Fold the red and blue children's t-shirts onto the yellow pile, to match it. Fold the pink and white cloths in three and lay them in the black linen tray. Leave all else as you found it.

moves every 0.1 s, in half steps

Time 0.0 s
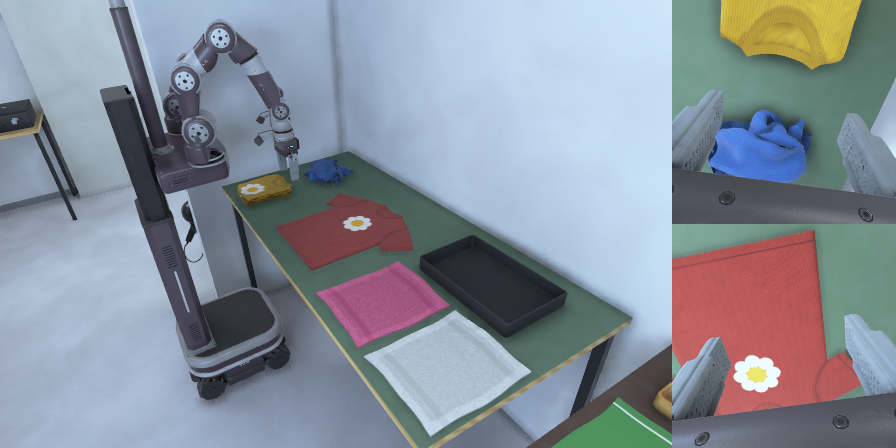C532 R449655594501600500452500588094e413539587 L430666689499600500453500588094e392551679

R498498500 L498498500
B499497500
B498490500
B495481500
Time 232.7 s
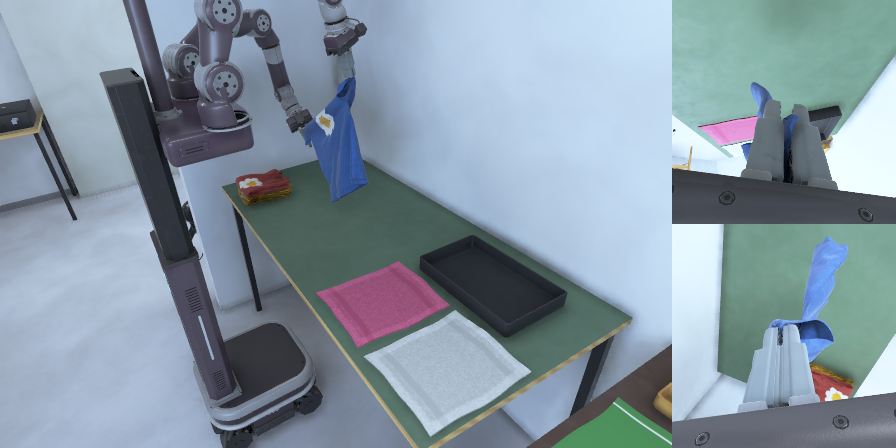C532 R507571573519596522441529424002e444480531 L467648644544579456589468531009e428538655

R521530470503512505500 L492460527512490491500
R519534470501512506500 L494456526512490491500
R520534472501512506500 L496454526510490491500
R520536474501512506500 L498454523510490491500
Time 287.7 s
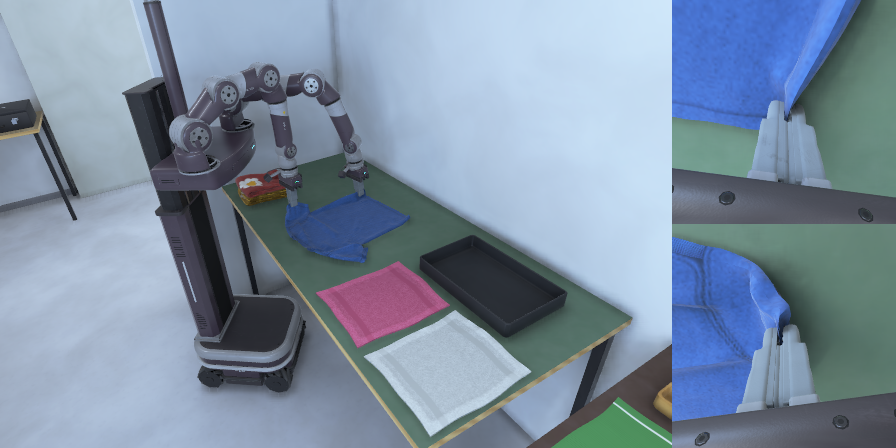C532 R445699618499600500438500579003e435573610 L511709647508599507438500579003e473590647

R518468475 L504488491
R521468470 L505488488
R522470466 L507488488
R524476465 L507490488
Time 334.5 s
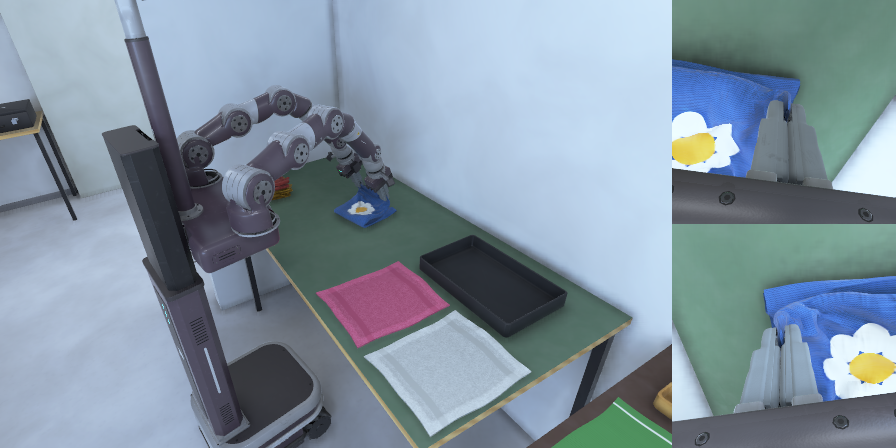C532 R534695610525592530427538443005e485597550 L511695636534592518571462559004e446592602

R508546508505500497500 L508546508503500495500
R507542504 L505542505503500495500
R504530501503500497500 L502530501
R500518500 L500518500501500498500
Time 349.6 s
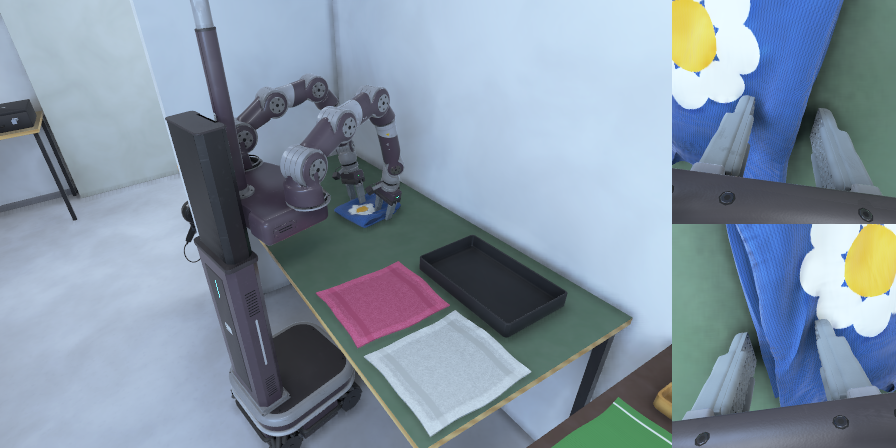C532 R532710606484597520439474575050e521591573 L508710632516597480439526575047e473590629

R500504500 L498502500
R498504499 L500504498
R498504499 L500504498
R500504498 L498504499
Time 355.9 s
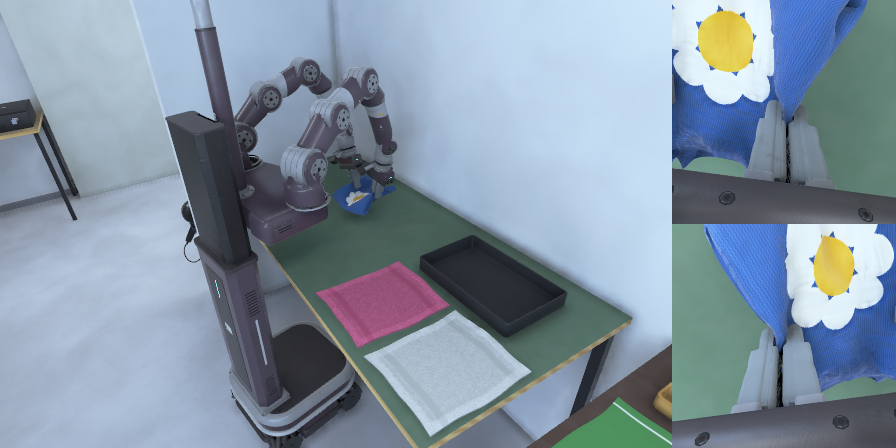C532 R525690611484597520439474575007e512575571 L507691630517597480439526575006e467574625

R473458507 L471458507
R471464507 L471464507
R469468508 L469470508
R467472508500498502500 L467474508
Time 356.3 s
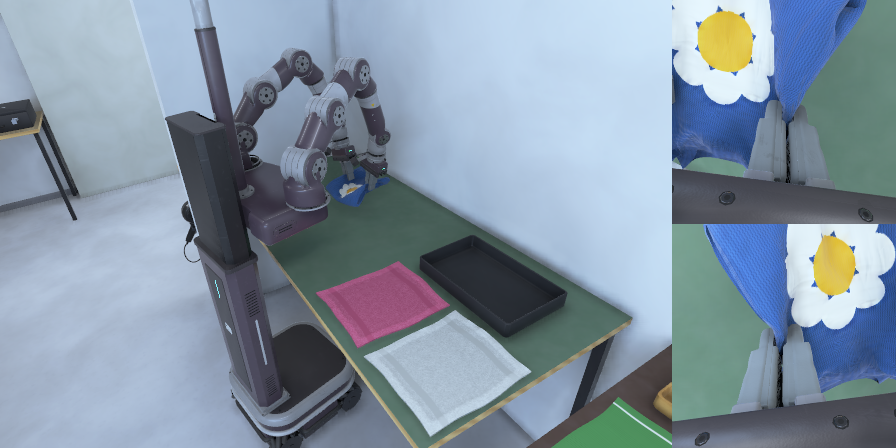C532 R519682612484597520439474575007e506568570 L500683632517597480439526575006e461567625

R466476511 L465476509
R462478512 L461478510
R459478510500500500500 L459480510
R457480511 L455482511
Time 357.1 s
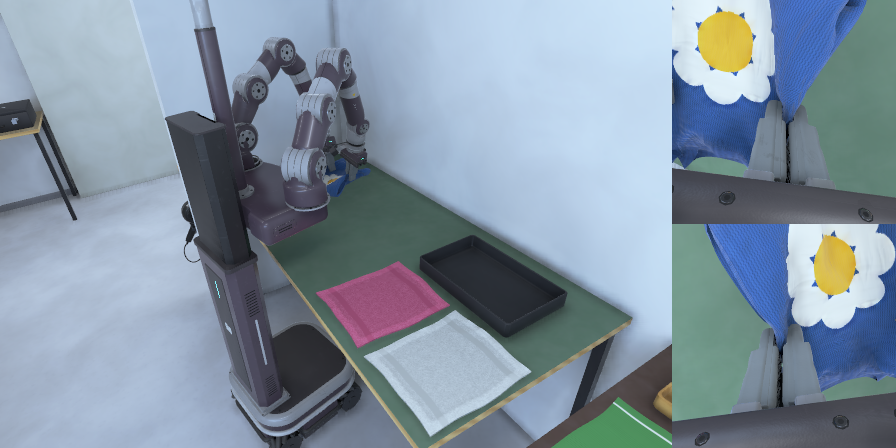C532 R500674618484597520439474575007e494561571 L482675638517597480439526575006e448558627

R457494511 L457494511
R469496508 L471496507
R483498504 L482498502
R494498500 L492500500
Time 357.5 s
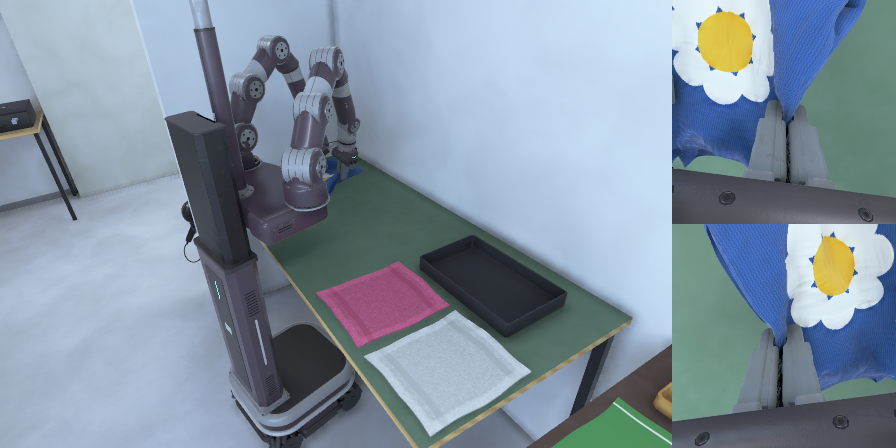C532 R493674620484597520439474575007e490561572 L475674640517597480439526575006e444557629

hold
R500498498
hold
hold
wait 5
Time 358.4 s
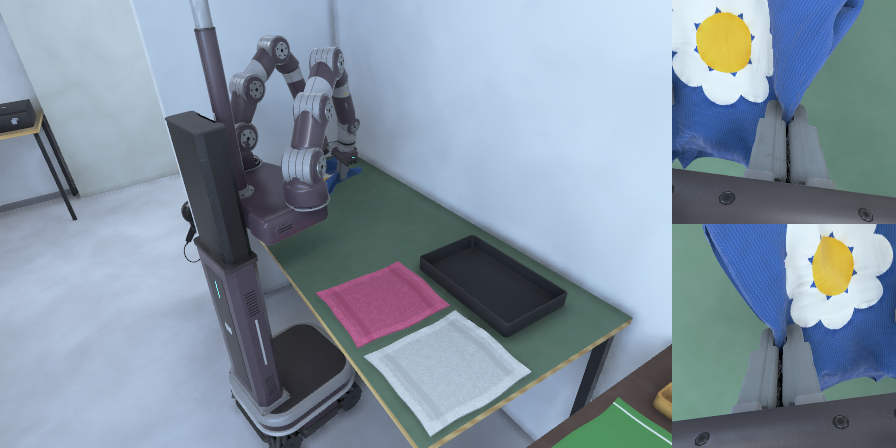C532 R493674621483597520439474575007e490561572 L475675640516597480439526575006e444557629

B499502500
B496507498
B492515496
B487524494
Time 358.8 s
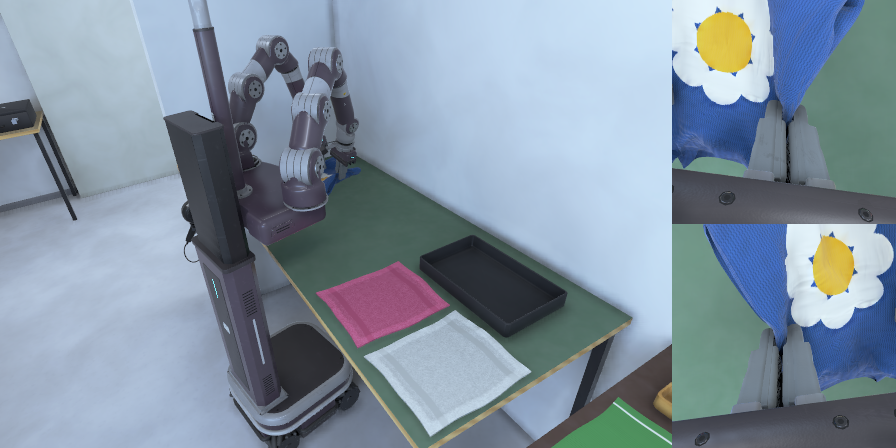C532 R491674621483596520439473575007e486561573 L473675641516597480439525575006e441557630

B482531492
B479538490
L496498499 B476544489
B473549488
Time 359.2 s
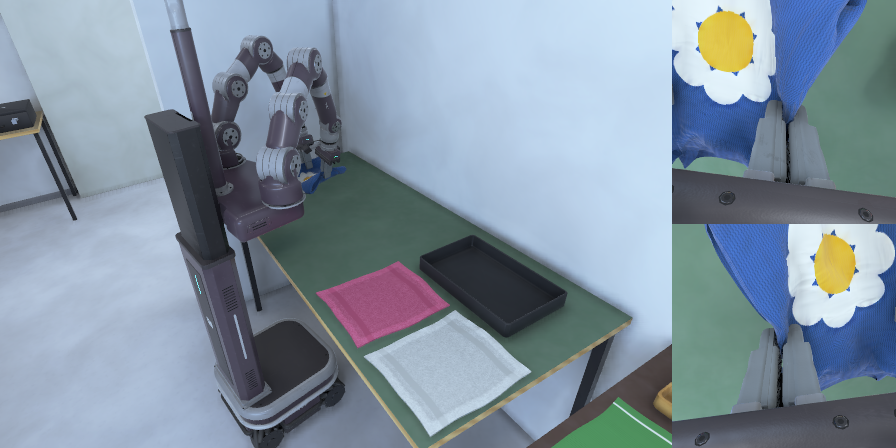C532 R476674626484596521441474577007e470561578 L458675646516597480442526577006e426556636

B470554487
B469557485
B468559485
B467560485
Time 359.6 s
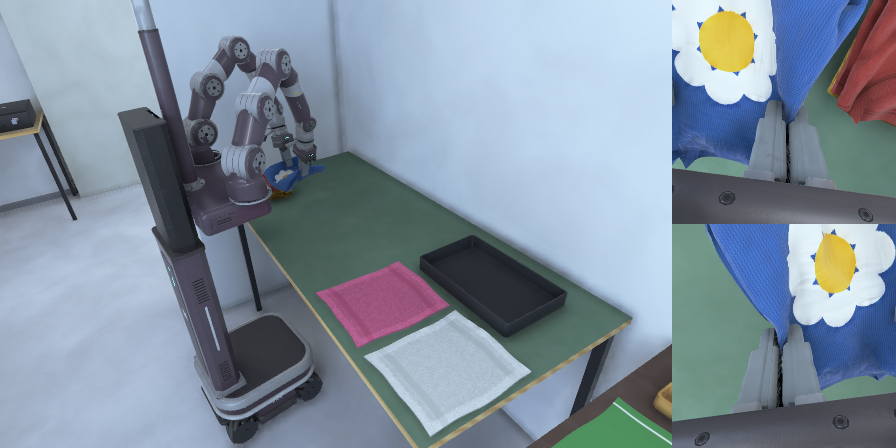C532 R453674635485597521445474579007e445561587 L436675656515597479445526579006e404557647

B467560485
B468559485
B469557486
B471553487
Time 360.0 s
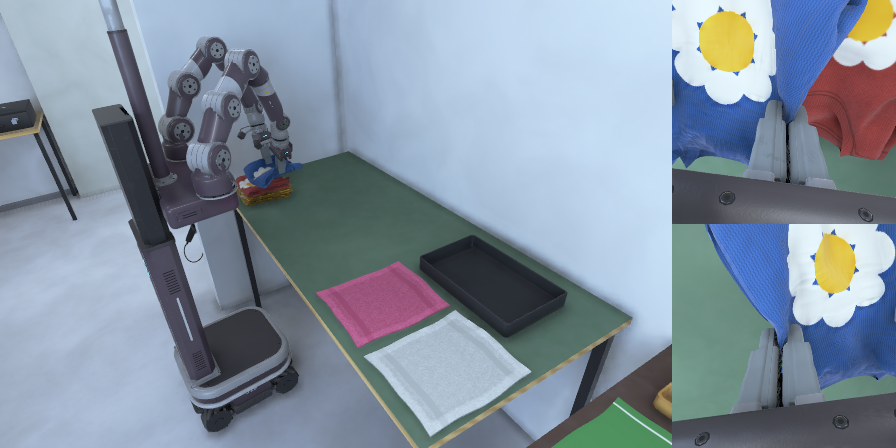C532 R429674646486597522448474582007e420561598 L414675667514597478449526582006e382557660

B474548488
B476543489
B479537490
B483530492
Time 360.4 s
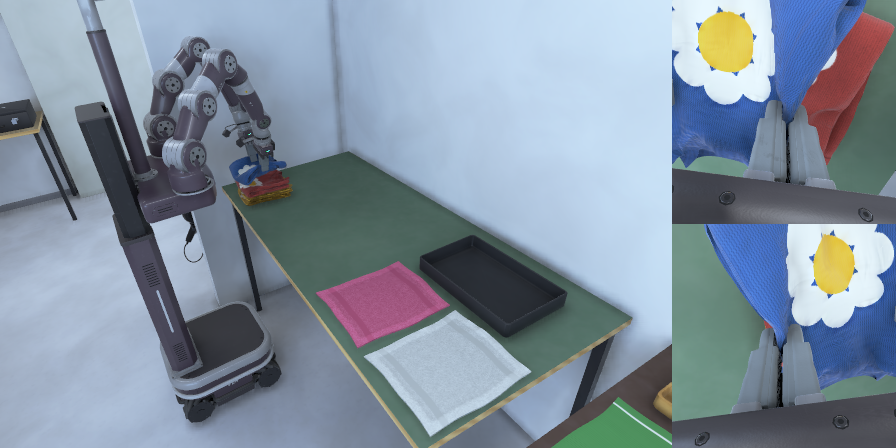C532 R412674654487597522451474583007e401561606 L397675676513597478451526583006e365557669

B488522494
B492515496
hold
hold
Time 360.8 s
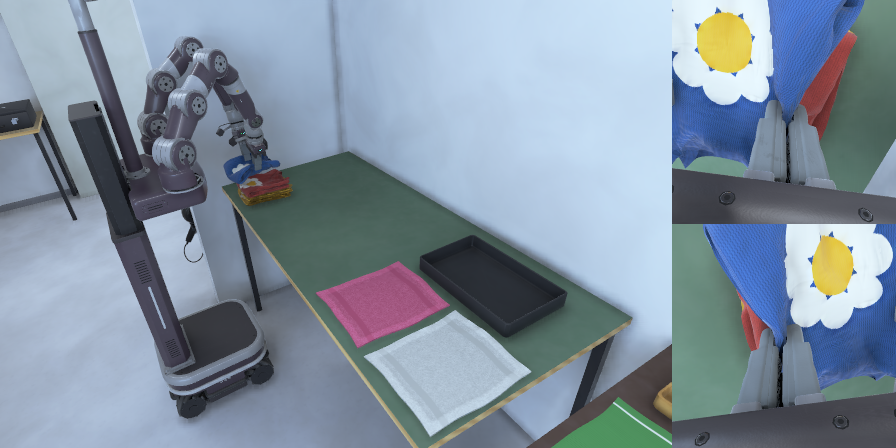C532 R406674657487597523452474584007e395561610 L391675679513597477453526584006e359557673

hold
hold
hold
hold
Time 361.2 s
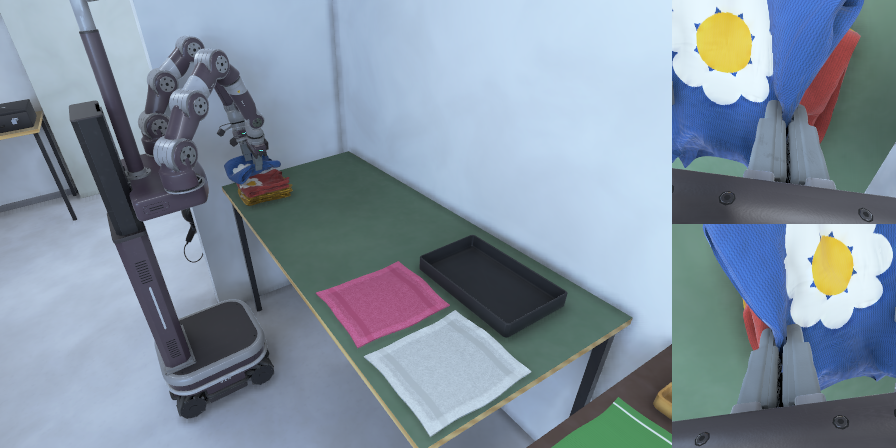C532 R407674657487597523452474584007e395561610 L392675679513597478452526584006e359557673

hold
hold
hold
hold
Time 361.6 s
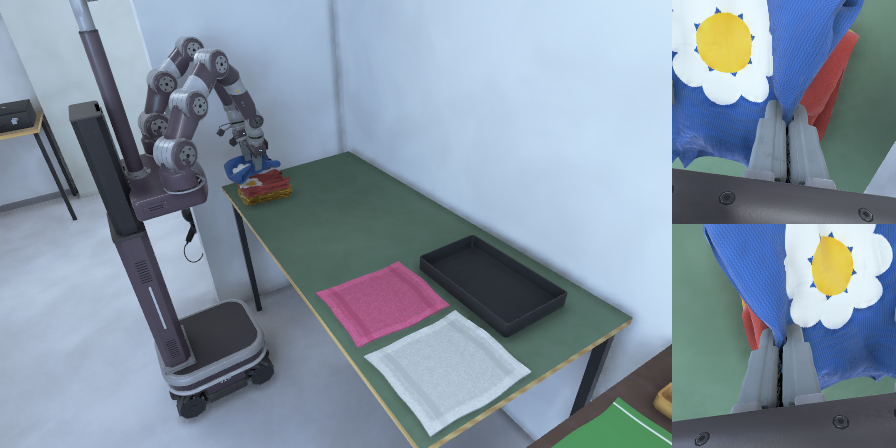C532 R407674657487597523452474584007e395561610 L392675679513597477452526584006e359557673

R502500500 L502500500
R505500503 L505500503
R510504508 L510502508
R513506511 L514506513
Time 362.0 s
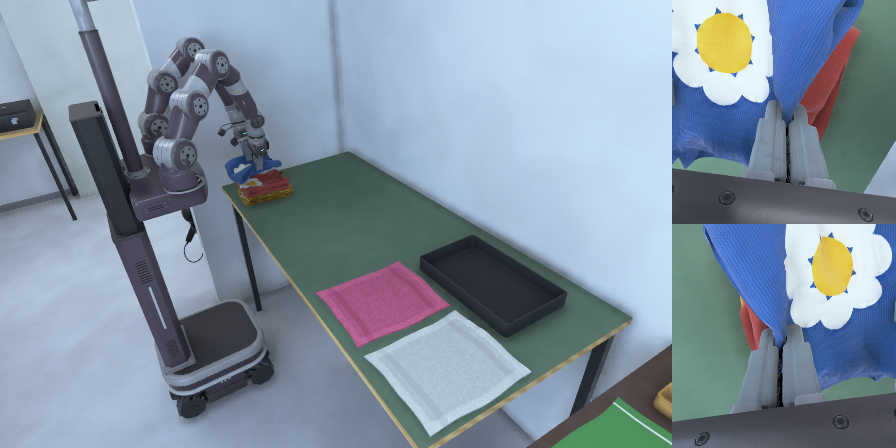C532 R408674658487597523452474584007e396562610 L393675680513597477453526584006e360558674

R516510515 L517510516
R518512516 L517512516
R518514514 L516512515
R514514513 L514514513
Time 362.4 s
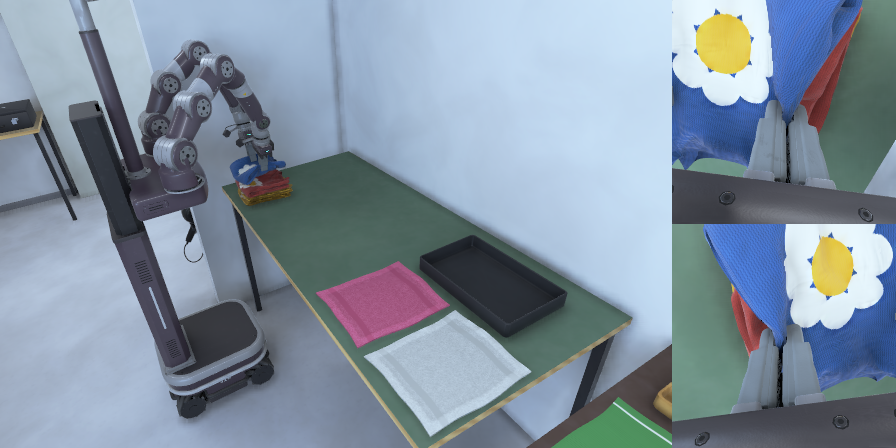C532 R412677662487597522452474584007e398566613 L397678684513597477452526584006e363561677

R511514510 L513514509
R508516506 L510516506
R507516504 L505518503
R504518501 L502518501
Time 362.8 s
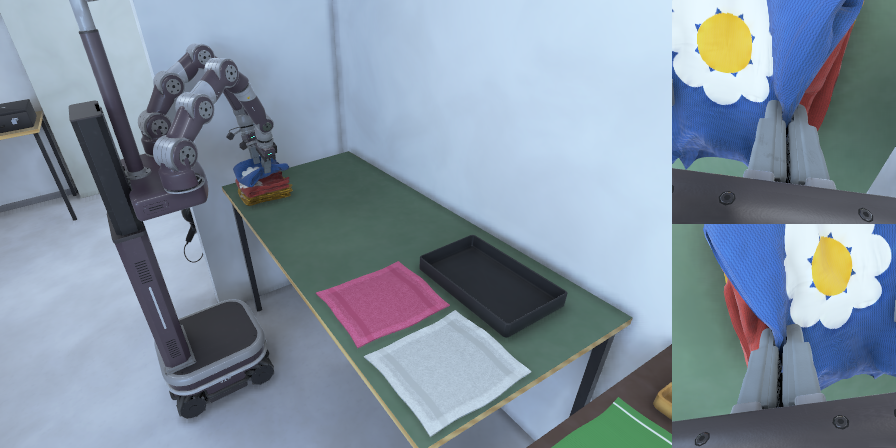C532 R414681664487597522452474584007e400570615 L399682686513597477452526584006e366565679

R502520500 L502518500
R500522498 L502520500
R500524498 L500524500
R502524500 L500526498
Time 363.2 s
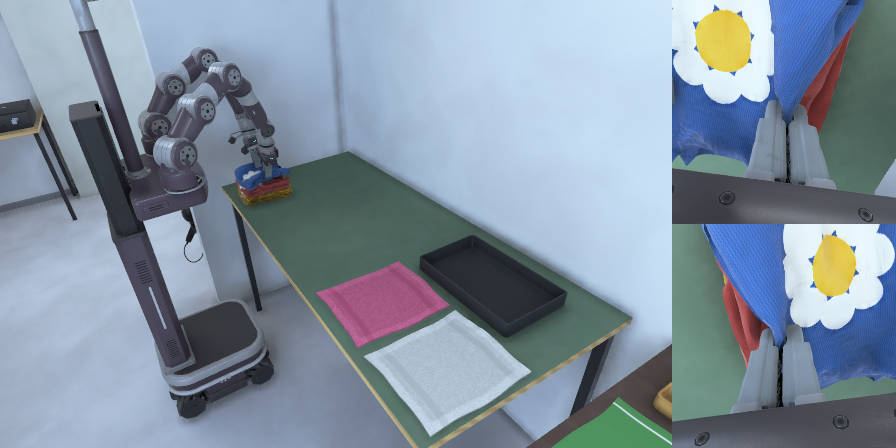C532 R415687664487597523452474584007e402574617 L400687686513597477453526584006e368569681

R501522498 L500522498
R500520498 L500520498
R498514499 L500514498
R497508497 L500508498
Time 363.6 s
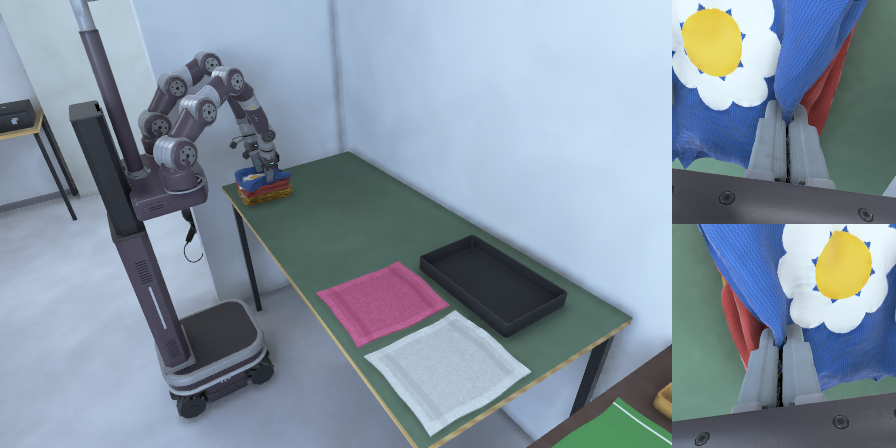C532 R415691664487597523452474584007e403577619 L400692686513597477452526584006e370573682

R499502496
hold
hold
hold
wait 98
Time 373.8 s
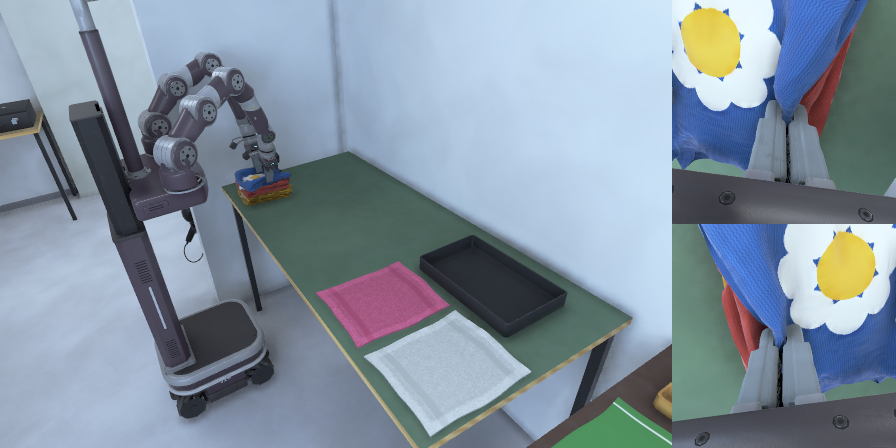C532 R415692664487597523452474584007e403577619 L400693686513597478452526584006e370573682

R500498498500500500523 L498498500502500500523
R501500496498500499500 L497498503502500501500
R504502491495500497500 L495500505505500503500
R507502486493500496500 L494500508507500504500
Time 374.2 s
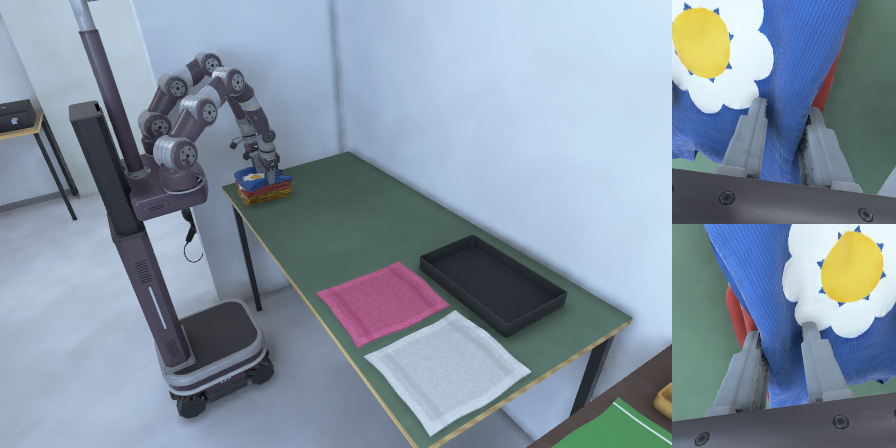C532 R416692663488597520452477585030e403578619 L399693688511597480452523585029e370573682

R508500483492502494500 L490498511509500504500
R508500482492502494500 L489498513509500504500
R508500482493500496500 L491498513509500504500
R508500482493500496500 L491500513507500504500
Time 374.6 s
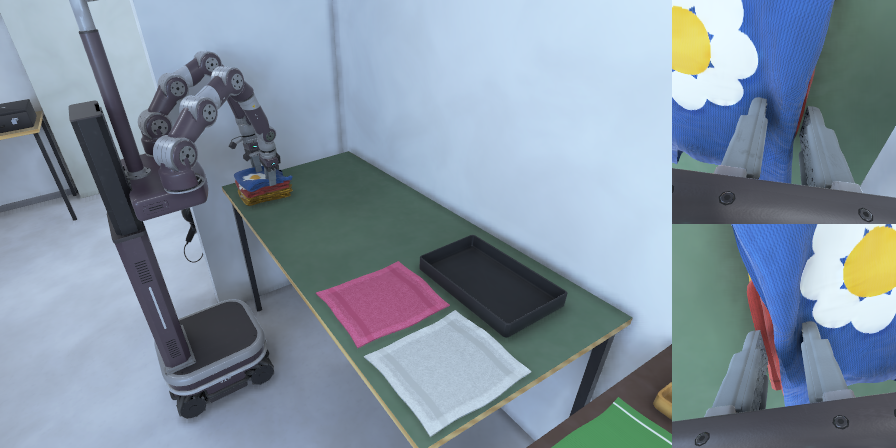C532 R418693660492599514452484586030e403577619 L398693691508599486452516586029e370572682

R508500482493500496500 L491500513507500504500
R508500483493500498500 L489500513507500504500
R508500483493500498500 L489498513507500504500
R510500481493500496500 L491498513507500504500
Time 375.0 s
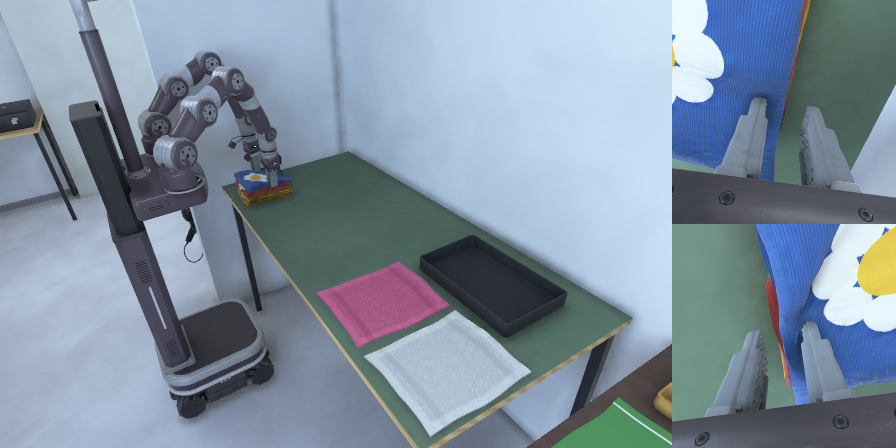C532 R420693656495599509451489587030e403577619 L395693694505599491451510587029e370572682

R509498479493498496500 L491498513507500502500
R508498482493498496500 L491498513507500502500
R506498484495500497500 L490498511505500505500
R505498486495500497500 L492498508505500503500
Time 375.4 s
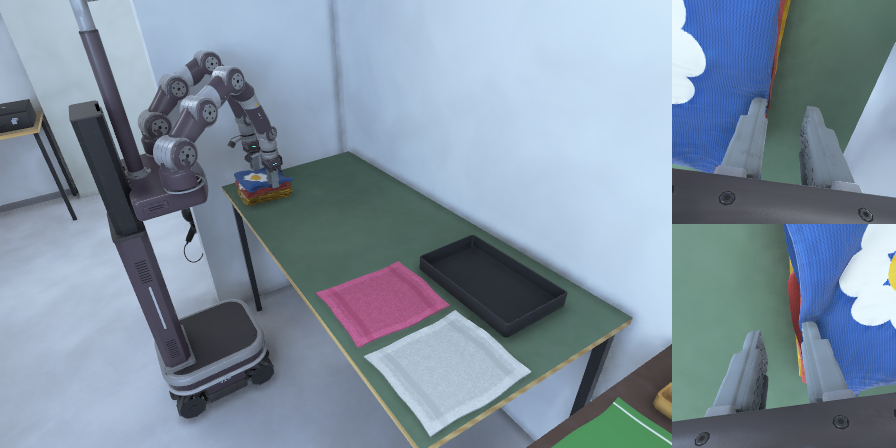C532 R421693653497600505451494587030e403577619 L394693697503600495451505587029e370571682

R506498490 L494498508504500501500
R502500493498500499500 L495498503502500501500
hold
hold
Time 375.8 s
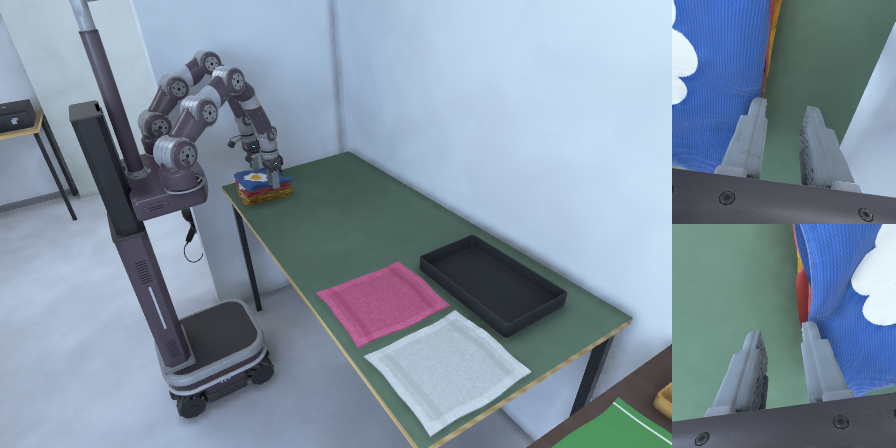C532 R422693652498600503451496587030e403577619 L393693698502600497451504587029e370571683

R500498498
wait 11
R499492496 L500492498502498501500
R501482496500500498500 L498484500
R500470494497498497500 L498474500504498501500
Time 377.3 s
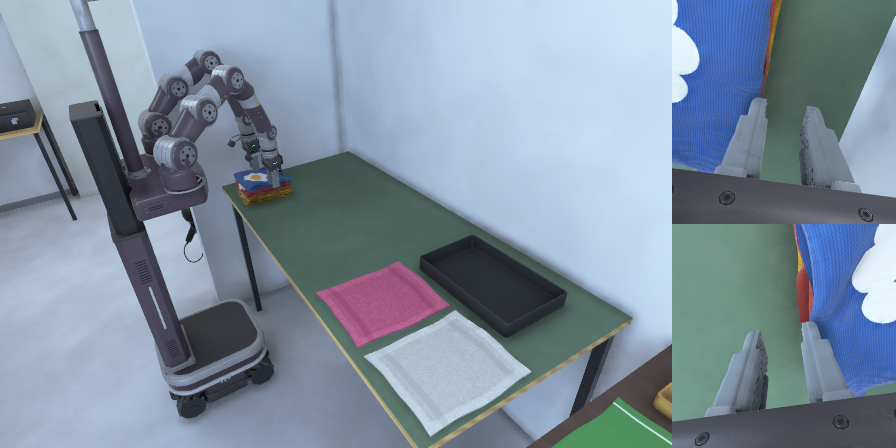C532 R422691652499600503451497587030e403575618 L393692698501600497450503587029e370570682

R500458494497496497500 L496462501504496501500
R499452494498496499500 L496454499503496503500
R494448493498498499500 L495452495503498503500e475472475
R487450489 L491452488e472470472
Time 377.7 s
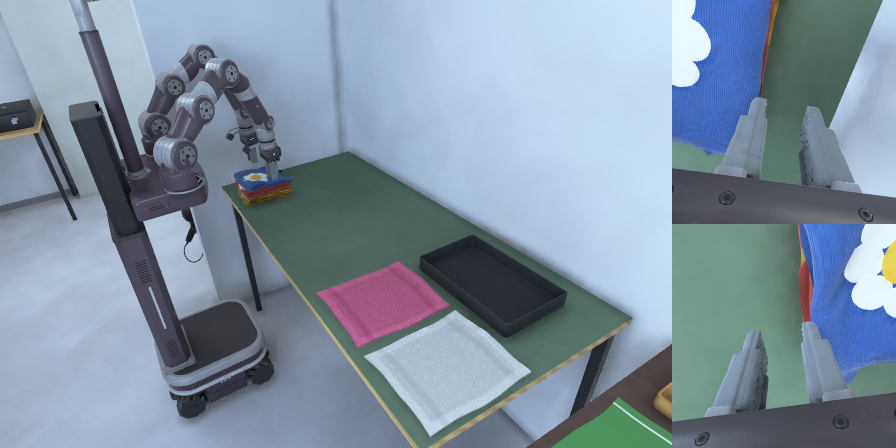C532 R422682651500600501449499586030e400569614 L392683698500600500448500586029e365564678

R478450485 L482452478
R468452481 L474452471
R463458476 L469456467
R463464474 L468462465
